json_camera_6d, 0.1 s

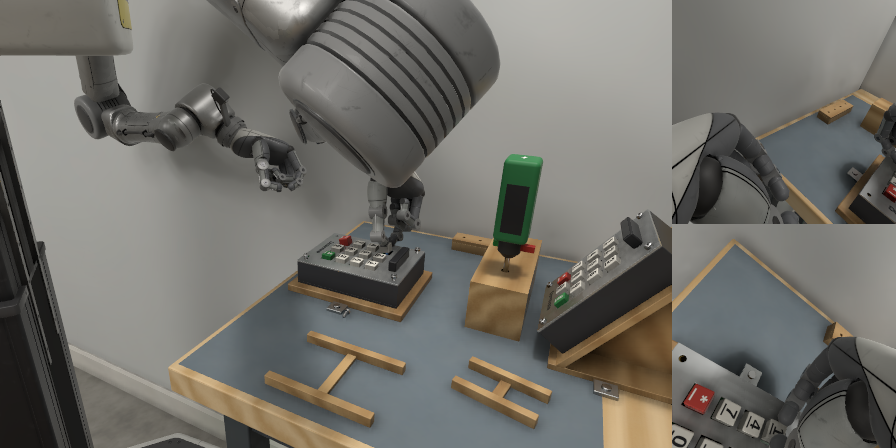R 82 33 708, -6 100 3, 61 1 80, 2, tips 17 37 122, 19 64 124, 7 48 70, -11 46 62. L -96 -65 852, 32 88 -35, -85 10 -52, 3, tips 17 -36 122, 18 -65 124, 7 -47 81, -11 -44 71. Base. Camera 1230, 1 -93 -36
{"right": {"position": [0.082, 0.033, 0.708], "rotation": [-0.794, -0.064, 0.605, 0.606, 0.012, 0.796], "gripper": 0.002, "thumb": [0.017, 0.037, 0.122], "index": [0.019, 0.064, 0.124], "middle": [0.007, 0.048, 0.070], "ring": [-0.011, 0.046, 0.062]}, "left": {"position": [-0.096, -0.065, 0.852], "rotation": [0.418, -0.464, -0.781, -0.851, 0.102, -0.516], "gripper": 0.003, "thumb": [0.017, -0.036, 0.122], "index": [0.018, -0.065, 0.124], "middle": [0.007, -0.047, 0.081], "ring": [-0.011, -0.044, 0.071]}, "base": [0.000, 0.000, 0.000]}

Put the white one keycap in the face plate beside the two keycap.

{"right": {"position": [0.083, 0.035, 0.706], "rotation": [-0.797, -0.142, 0.588, 0.598, -0.041, 0.801], "gripper": 0.000, "thumb": [0.018, 0.042, 0.121], "index": [0.020, 0.059, 0.122], "middle": [0.007, 0.048, 0.070], "ring": [-0.011, 0.045, 0.062]}, "left": {"position": [-0.096, -0.065, 0.852], "rotation": [0.418, -0.464, -0.781, -0.851, 0.103, -0.516], "gripper": 0.004, "thumb": [0.017, -0.036, 0.122], "index": [0.019, -0.065, 0.123], "middle": [0.007, -0.047, 0.081], "ring": [-0.010, -0.044, 0.072]}, "base": [0.000, 0.000, 0.000]}
